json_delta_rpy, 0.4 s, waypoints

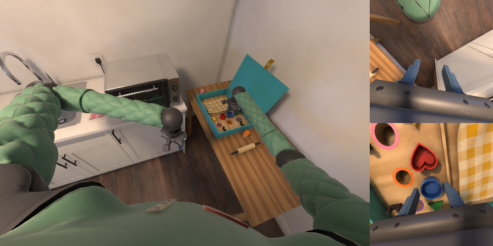R 894 -208 59, 0 -1 -100, 87 49 0, 56. L 442 122 263, 0 0 -100, 30 96 0, 50. Base. Camera 139 15 872, 59 11 -80, 18 -98 0

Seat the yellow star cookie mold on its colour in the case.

{"right": {"position": {"x": -31.2, "y": -31.5, "z": 50.5}, "rotation": {"roll": 0.4, "pitch": 0.1, "yaw": 3.3}, "grip": 0.55}, "left": {"position": {"x": -0.1, "y": 0.4, "z": 0.0}, "rotation": {"roll": 0.1, "pitch": 0.0, "yaw": 0.0}}, "base": {"forward": -0.1, "left": 0.0, "turn_left": 0.0}}
